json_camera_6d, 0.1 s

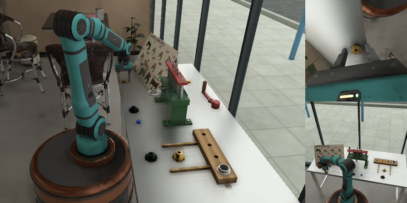R -191 -140 1811, -5 86 50, -98 5 -17, 55. Base. Camera 810, 5 -86 -50
{"arm": {"position": [-0.191, -0.140, 1.811], "rotation": [0.174, 0.501, -0.848, -0.984, 0.046, -0.175], "gripper": 0.055}, "base": [0.000, 0.000, 0.000]}

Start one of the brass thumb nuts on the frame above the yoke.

{"arm": {"position": [-0.190, -0.139, 1.811], "rotation": [0.183, 0.500, -0.847, -0.982, 0.050, -0.183], "gripper": 0.018}, "base": [0.000, 0.000, 0.000]}
